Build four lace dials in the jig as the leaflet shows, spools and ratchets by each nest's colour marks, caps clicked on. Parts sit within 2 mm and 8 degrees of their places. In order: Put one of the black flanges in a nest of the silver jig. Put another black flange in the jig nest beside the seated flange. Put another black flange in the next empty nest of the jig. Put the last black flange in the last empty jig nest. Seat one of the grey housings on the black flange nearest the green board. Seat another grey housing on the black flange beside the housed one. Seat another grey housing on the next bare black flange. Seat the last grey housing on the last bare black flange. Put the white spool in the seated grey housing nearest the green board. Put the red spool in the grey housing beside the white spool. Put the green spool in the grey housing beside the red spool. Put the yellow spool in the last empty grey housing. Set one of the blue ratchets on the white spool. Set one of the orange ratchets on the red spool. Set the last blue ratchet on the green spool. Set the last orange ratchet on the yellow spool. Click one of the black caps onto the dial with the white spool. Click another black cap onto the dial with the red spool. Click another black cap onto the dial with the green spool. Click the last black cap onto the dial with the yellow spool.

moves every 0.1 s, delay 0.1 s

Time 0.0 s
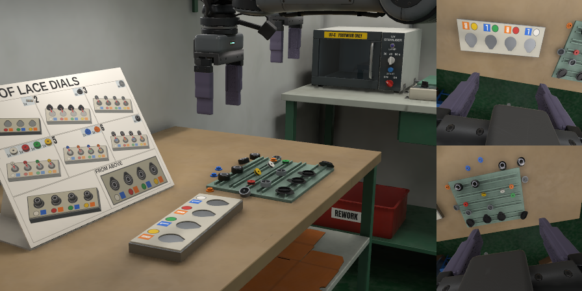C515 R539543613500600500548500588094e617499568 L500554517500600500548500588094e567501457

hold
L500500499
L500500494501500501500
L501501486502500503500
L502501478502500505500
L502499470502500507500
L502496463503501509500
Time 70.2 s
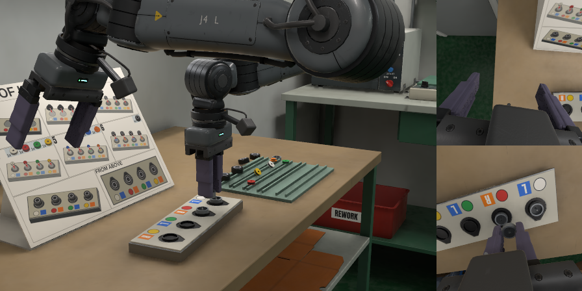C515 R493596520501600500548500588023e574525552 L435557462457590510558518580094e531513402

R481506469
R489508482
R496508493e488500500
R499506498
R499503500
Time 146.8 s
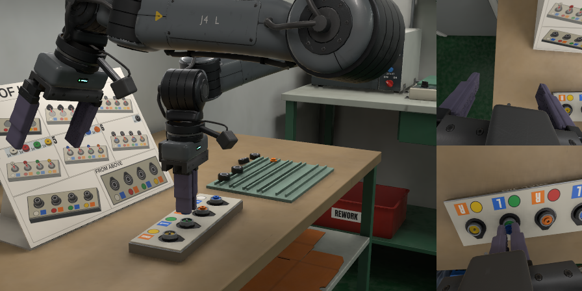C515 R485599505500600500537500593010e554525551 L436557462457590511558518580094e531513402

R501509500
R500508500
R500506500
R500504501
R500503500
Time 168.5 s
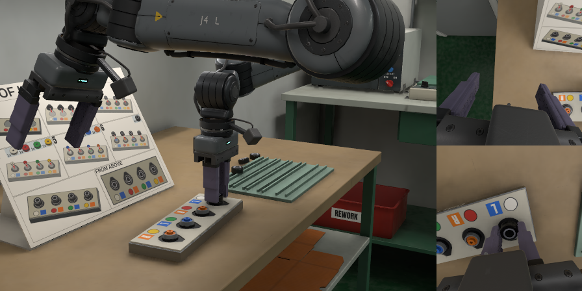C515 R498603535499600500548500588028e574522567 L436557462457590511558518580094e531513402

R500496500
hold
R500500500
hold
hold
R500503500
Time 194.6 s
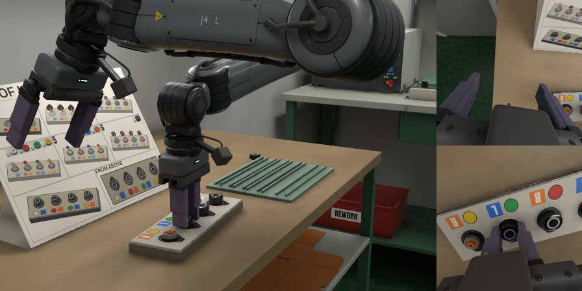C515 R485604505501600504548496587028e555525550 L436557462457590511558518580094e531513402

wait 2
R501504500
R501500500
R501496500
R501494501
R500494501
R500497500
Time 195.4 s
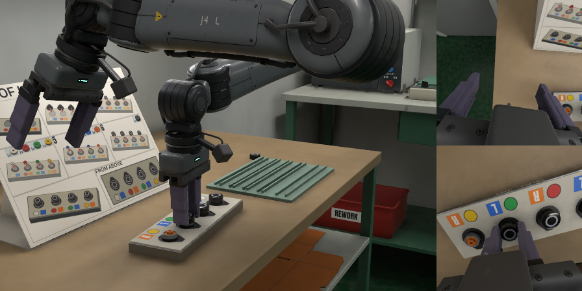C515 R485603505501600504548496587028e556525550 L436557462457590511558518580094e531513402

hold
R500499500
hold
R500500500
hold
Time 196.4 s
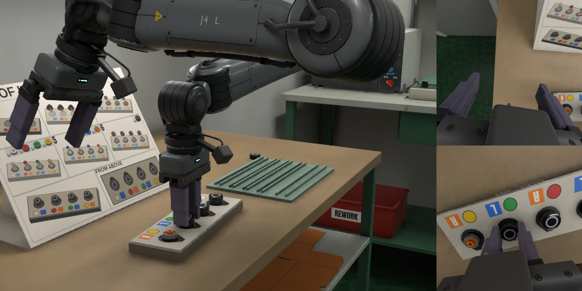C515 R485604505502600504548496587028e555525550 L436557462457590511558518580094e531513402

hold
R500501500500500500513
hold
R500500500
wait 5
R500493500
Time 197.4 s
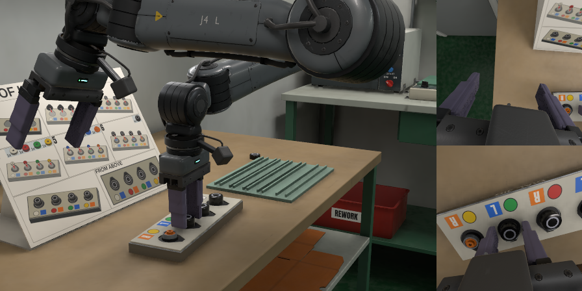C515 R485604505501600504548496587041e555525550 L436557462457590511558518580094e531513402

R500486502
R504483512499501500500
R508483524500502500500
R512489538500503500500
R513496546500504500500
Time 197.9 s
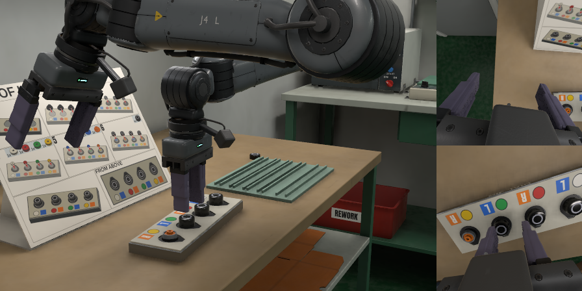C515 R486597511501600503550496587041e562525551 L436557462457590511558518580094e531513402

R515500550500504500500
R516500550500503500500
R516500550500503500500
R515500550500504500500e519497501
R515501550500504500500
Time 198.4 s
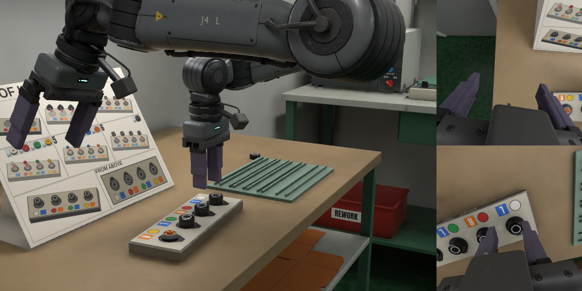C515 R494596538501600502556497583041e578524553 L436557462458590511558518580094e532513402

R515500551500504500500
R515500550500504500500
R515500549500503501500
R514500550500503501500
R515500550500504500500
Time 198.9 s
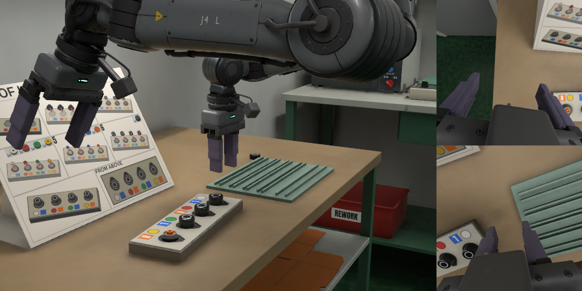C515 R502596566500600501561499579041e584523550 L436557462457590511558518580094e531513402

R515500550500504500500e490502502
R515500550500504500500
R515500551500504500500
R515500549500503500500
R515500550500503500500
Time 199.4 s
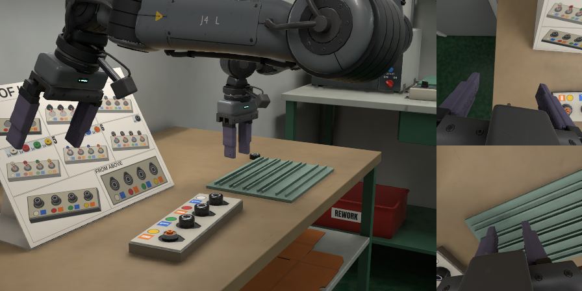C515 R511596595500600501567500574041e579524551 L436557462457590511558518580094e531513402

R515499551500504500500
R515499551500504500500
R515500550500503500500e496494535
R515501549500503500500
R515503548500504500500
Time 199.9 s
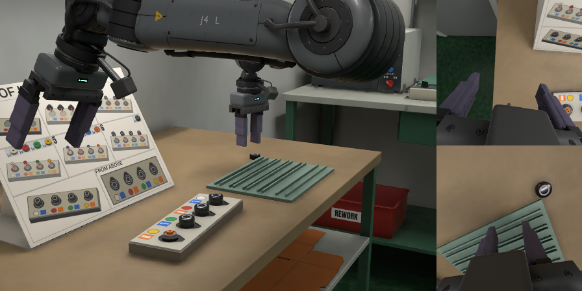C515 R518596623499600500572501570041e573523565 L435557462457590511558518580094e531513402

R510512536500503500500
R507520524501502500500
R504518511501502500500
R501512503
R499507500
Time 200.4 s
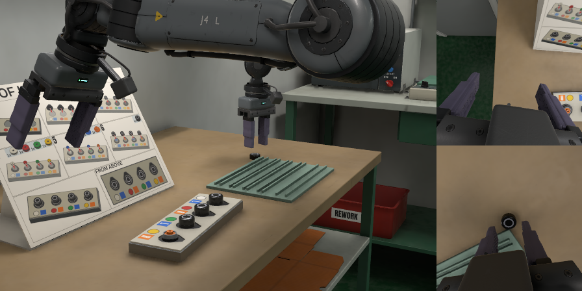C515 R524603640499600500575501566041e573518580 L436557462457590511558518580094e531513402

R500504499
hold
hold
hold
R499505500
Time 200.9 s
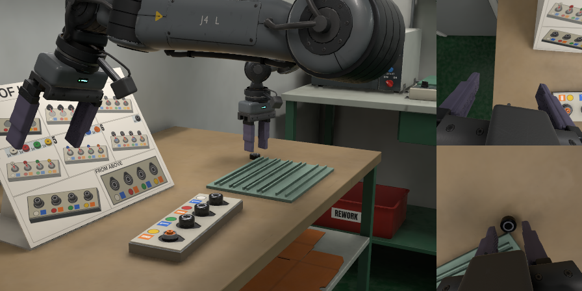C515 R524605640499600500575501566041e573518580 L436557462457590511558518580094e531513402

R498509500
R499510500
R500509500
R501507500
R500504500
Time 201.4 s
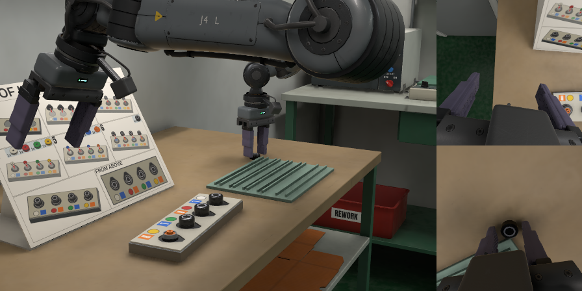C515 R523609640499600500575501566041e573517581 L436557462457590511558518580094e531513402

hold
hold
hold
R500500500500500500460
hold
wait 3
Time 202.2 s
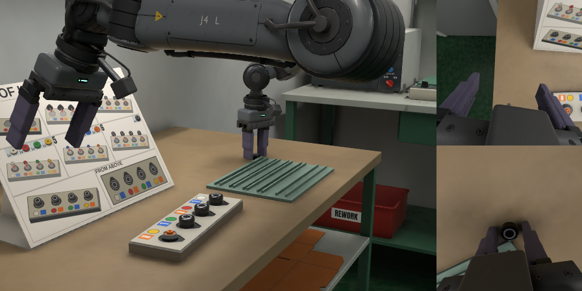C515 R523610640499600500575501566040e572517582 L436557462457590511558518580094e531513402

hold
hold
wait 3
R500493500
R500485499
R499475494
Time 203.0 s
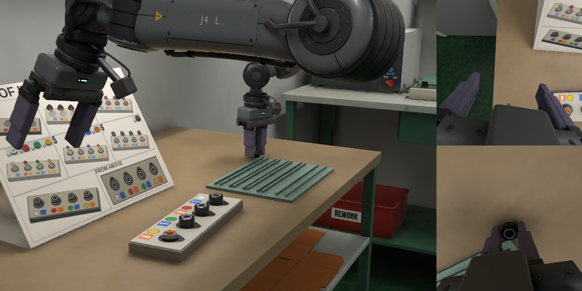C515 R523608640499600500575501566028e573517581 L435557462457590511558518580094e531513402

R496469487
R491476472
R487487457
R485495449
R484499448
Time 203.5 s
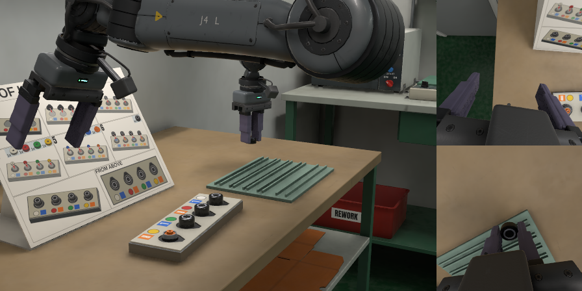C515 R519596626499600501575500566028e572522569 L435557462457590510558518580094e531513402

R483500448
R483501448
R484501448
R484500449
R484500449
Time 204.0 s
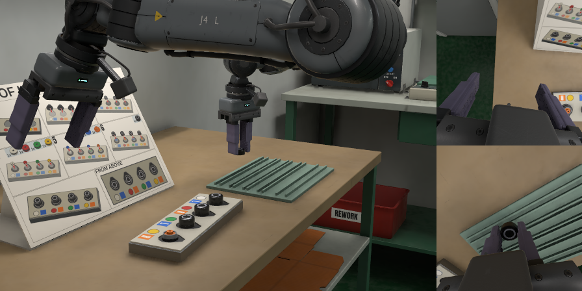C515 R510596596499600500575500566028e577525551 L436557462457590510558518580094e531513402

R483500449
R484501449
R484501449
R484500450
R484500449
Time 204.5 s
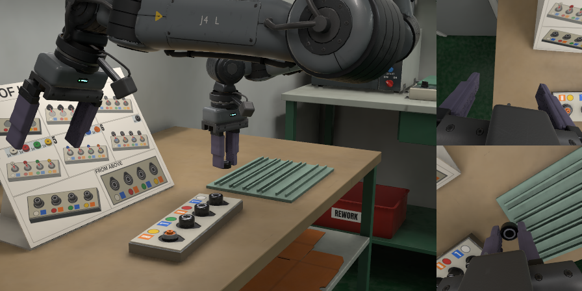C515 R502596568500600500575500566028e583523547 L436557462457590510558518580094e531513402

R484500449
R484500449
R483500449
R483500449
R484500449
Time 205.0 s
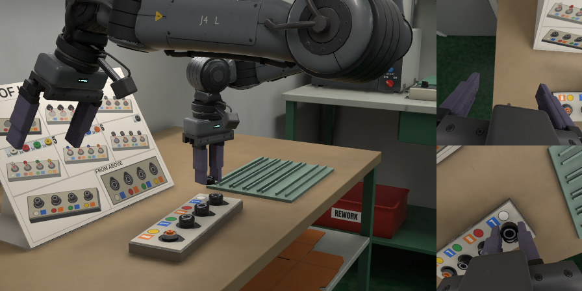C515 R493596539499600501575500566028e580524552 L436557462457590510558518580094e531513402

R484499449
R484499449
R484500449e468502492
R484500449e467500488
R484499451e469499483
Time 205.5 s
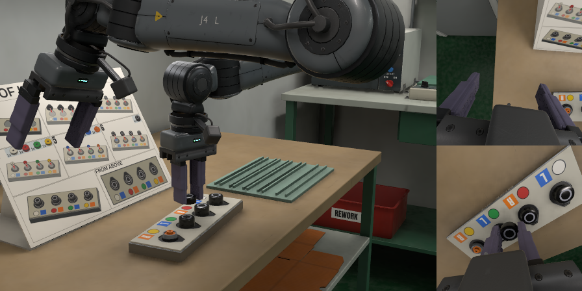C515 R484596510499600501575500566028e565526550 L436557462457590510558518580094e531513402

R486500456e473498483
R489502465e477498485
R493503478
R496504489
R499503495
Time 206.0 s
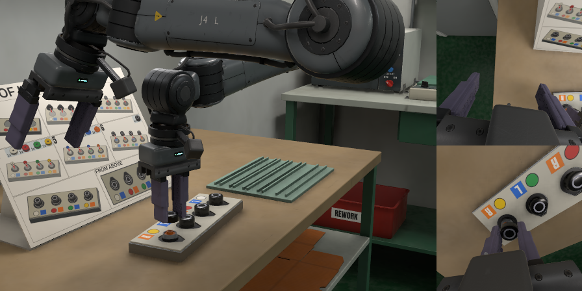C515 R478597491499600500575500566028e551525542 L435557462457590510558518580094e531513402

R499501497
hold
hold
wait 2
R501504499505500504500
R502507498509500508500
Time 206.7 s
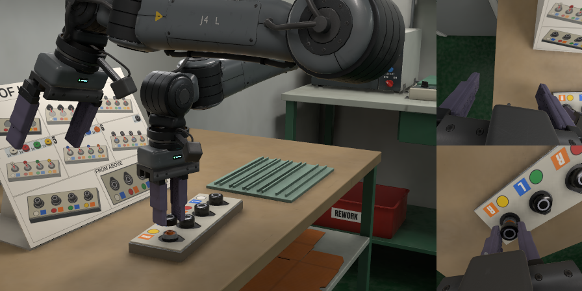C515 R478598490499600500575501566028e550524541 L436557462457590511558518580094e531513402

R501509500507500507500
R500508500503500503500
R500505500
R500503500
hold
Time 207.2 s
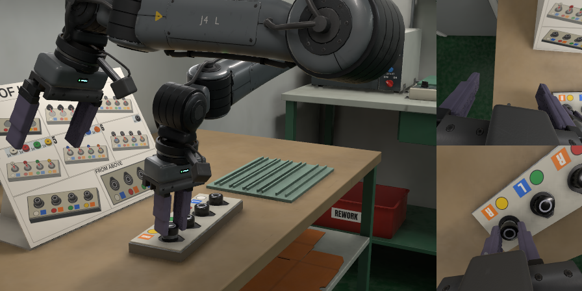C515 R479602490490599510575501566028e545523546 L435557462457590510558518580094e531513402

R499500501
R499501501498500498500
R499502500495500495500
R500502500493500494500
R501501500493500495500
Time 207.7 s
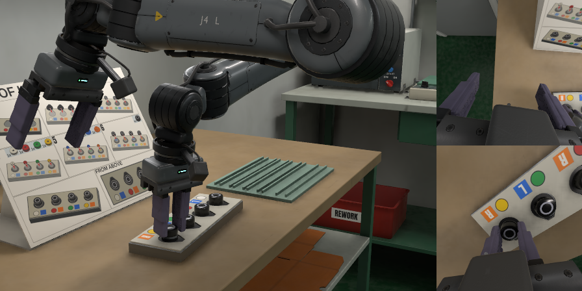C515 R478603490494600506575500566028e546524544 L436557462457590511558518580094e531513402

R501501500496500497500
hold
hold
hold
R500503500
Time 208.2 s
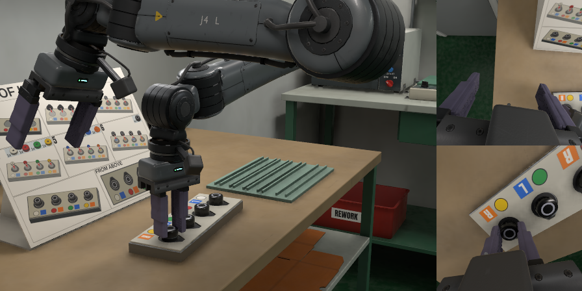C515 R478603490499600500575501566028e549524541 L436557462457590511558518580094e531513402

R500505500
R500506500
R500508500
hold
hold
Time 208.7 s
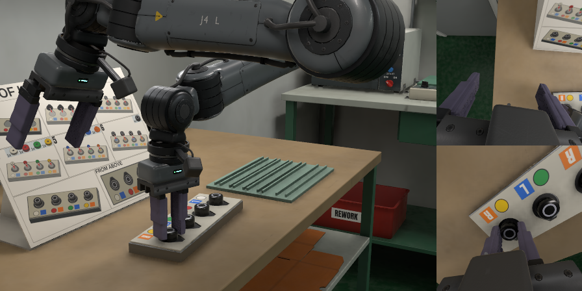C515 R478604490499600500575501566028e548524541 L436557462457590511558518580094e531513402

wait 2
R501504501
R501500501
R501497501
R501494500
R500494499
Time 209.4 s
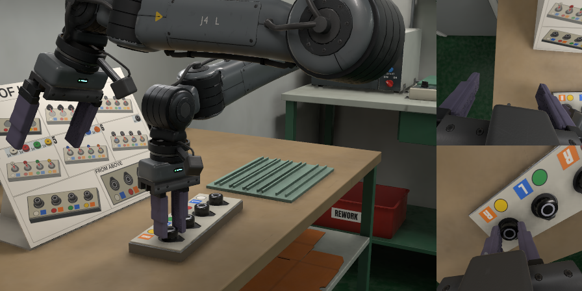C515 R478603490499600500575501566028e549524541 L436557462457590511558518580094e531513402

R500496500
hold
hold
hold
R500503500
R500506500
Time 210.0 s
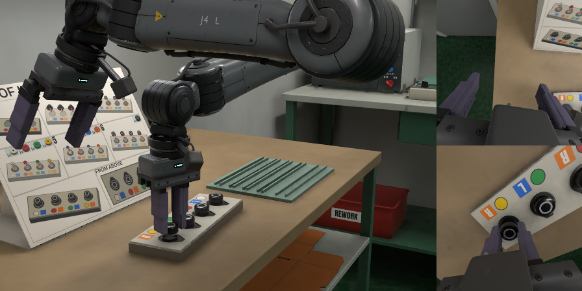C515 R478602490499600500575501566028e550524541 L436557462457590511558518580094e531513402

R499505500
R500504500
hold
hold
hold
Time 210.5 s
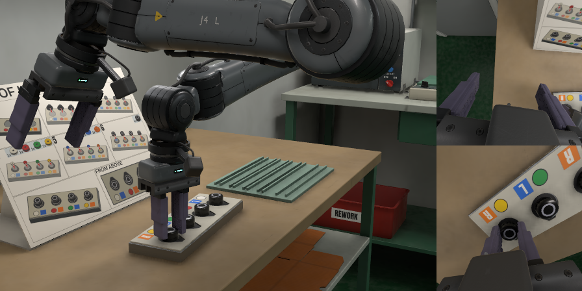C515 R478604490499600500575501566028e549524541 L435557462457590511558518580094e531513402

hold
hold
hold
hold
R501501500
hold
hold
R500501500500500500513
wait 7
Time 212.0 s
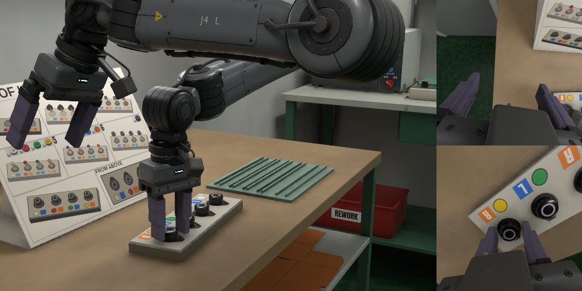C515 R479604490499600500575501566041e549524541 L436557462457590511558518580094e531513402

R500492500
R500484500
R501473500
R501463500
R505455500500500499500
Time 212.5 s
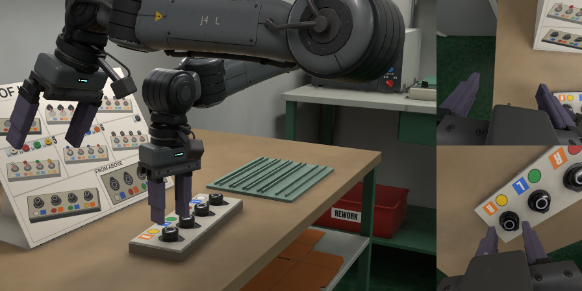C515 R479595490499600500575501566041e551524541 L436557462457590511558518580094e531513402

R510451499
R514456499
R515465499
R511475499e509499492
R507485499
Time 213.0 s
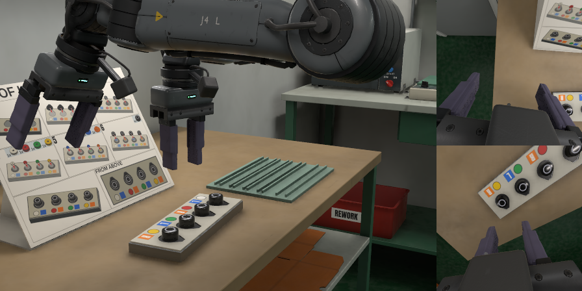C515 R485572490499600499575501566041e560525538 L436557462458590511558518580094e532513402

R503493500
hold
R500500500
hold
hold
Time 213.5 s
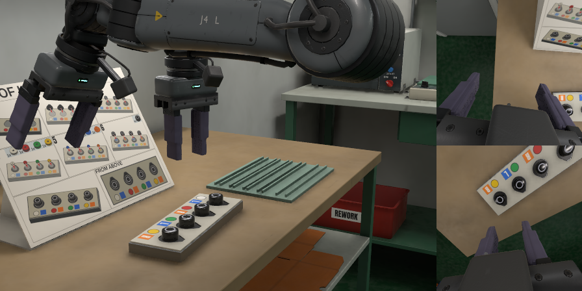C515 R486569490500600500575500566041e562525536 L436557462457590511558518580094e531513402

hold
hold
hold
hold
hold
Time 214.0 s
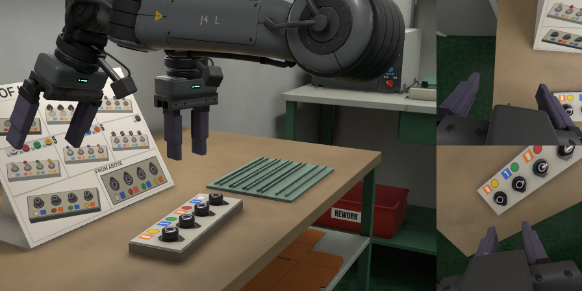C515 R486569490500600500575500566041e562525536 L436557462457590511558518580094e531513402

done
